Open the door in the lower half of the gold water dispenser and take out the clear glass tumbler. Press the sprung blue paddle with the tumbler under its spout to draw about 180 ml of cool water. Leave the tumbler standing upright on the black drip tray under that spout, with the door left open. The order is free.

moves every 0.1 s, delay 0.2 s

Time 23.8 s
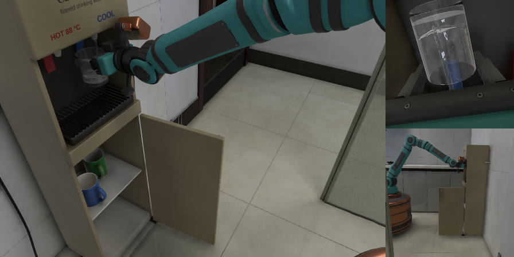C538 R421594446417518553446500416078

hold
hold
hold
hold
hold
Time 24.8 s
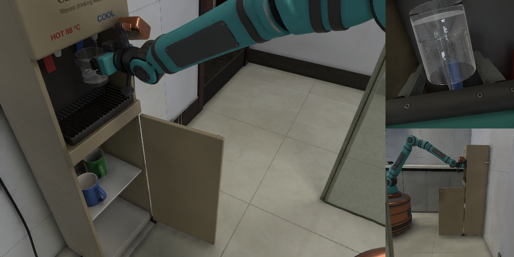C538 R421594446417518553446500416078

hold
hold
hold
hold
hold
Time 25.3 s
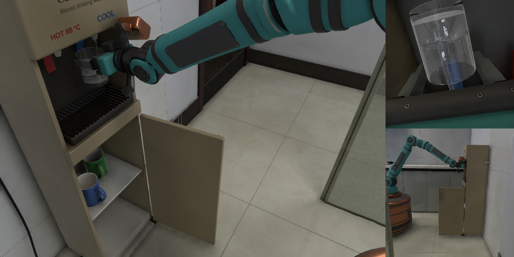C538 R421594446417518553446500416078

hold
hold
hold
hold
hold
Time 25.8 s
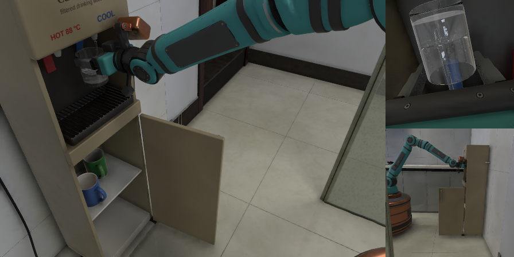C538 R421594446417518553446500416078

hold
hold
hold
hold
hold
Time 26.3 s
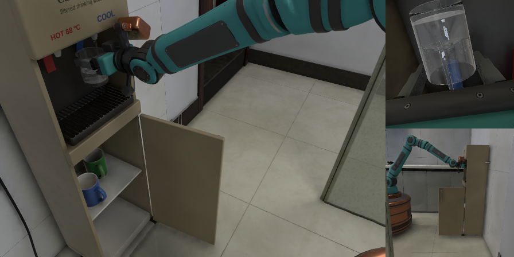C538 R421594446417518553446500416078

hold
hold
hold
hold
hold
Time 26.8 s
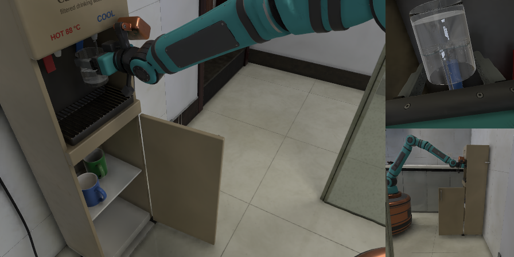C538 R421594446417518553446500416078

hold
hold
hold
hold
hold
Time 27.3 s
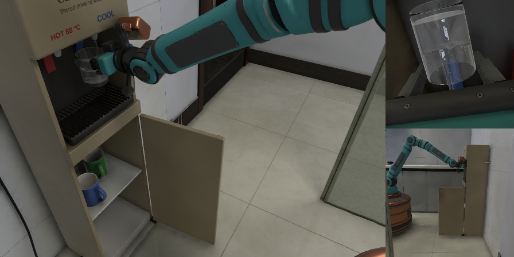C538 R421594446417518553446500416078

hold
hold
hold
hold
hold
